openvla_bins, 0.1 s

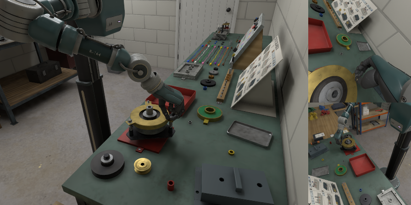R 58 47 735, 2 86 51, 99 -9 11, 4, tips 14 37 124, 24 55 125, 6 57 125, -10 43 56, -22 42 51. Base. Camera 534, -2 -86 -51

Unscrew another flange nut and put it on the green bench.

128 128 128 127 111 117 0 128 127 129 128 128 128 128 128 128 128 128 128 128 128 128 128 128 128
